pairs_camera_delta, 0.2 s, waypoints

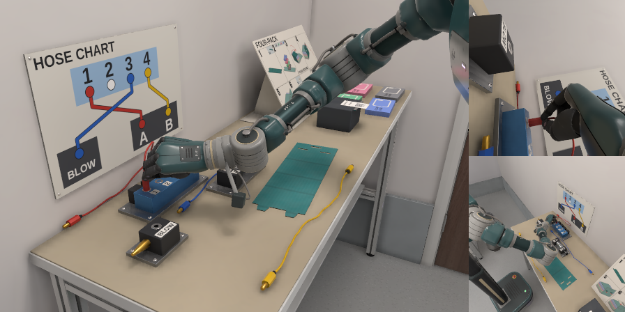R -179 44 865, -71 32 63, -70 -19 -69, 0, tips 10 44 122, 17 52 125, 7 45 63, -10 43 56, -22 42 51. Base. Camera 488, 0 -90 -43

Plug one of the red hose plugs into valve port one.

position x=+0 y=+3 z=+2 rotation rx=-0.1 ry=+0.1 rz=-0.2 thumb thumb_x=+5 thumb_y=-14 thumb_z=+2 index index_x=-2 index_y=+12 index_z=+1 middle middle_x=+0 middle_y=-1 middle_z=+7 ring ring_x=+0 ring_y=-4 ring_z=+7 little little_x=+1 little_y=-3 little_z=+6 | base forward=+0 left=+0 turn_left=+0.0
